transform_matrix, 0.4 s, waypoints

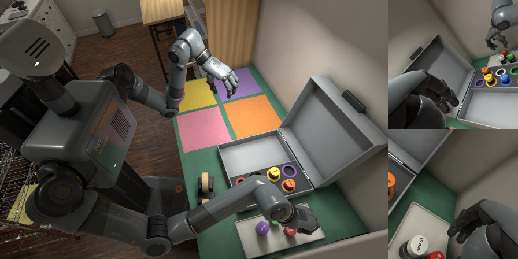R 714 -156 859, 2 -16 -99, 100 9 0, 47, tips 16 15 124, 26 78 125, 6 78 125, -13 40 66. L 461 256 1059, 16 -7 -98, -89 42 -17, 48, tips 16 -15 123, 26 -79 125, 6 -80 125, -15 -79 121. Base. Camera 496 -308 1599, -18 57 -80, 98 13 -13
right matrix: -0.092 0.996 0.019 0.714 0.982 0.094 -0.162 -0.156 -0.163 0.004 -0.987 0.859; gripper: 0.047; thumb: 0.016 0.015 0.124; index: 0.026 0.078 0.125; middle: 0.006 0.078 0.125; ring: -0.013 0.040 0.066
left matrix: -0.422 -0.893 0.157 0.461 -0.907 0.415 -0.073 0.256 0.000 -0.174 -0.985 1.059; gripper: 0.048; thumb: 0.016 -0.015 0.123; index: 0.026 -0.079 0.125; middle: 0.006 -0.080 0.125; ring: -0.015 -0.079 0.121
base: 0.000 0.000 0.000

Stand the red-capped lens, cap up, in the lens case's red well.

right matrix: -0.086 0.996 0.019 0.714 0.981 0.088 -0.172 -0.163 -0.173 0.004 -0.985 0.857; index: 0.027 0.078 0.125
left matrix: -0.422 -0.893 0.158 0.461 -0.907 0.415 -0.073 0.257 0.000 -0.174 -0.985 1.059; middle: 0.006 -0.079 0.125
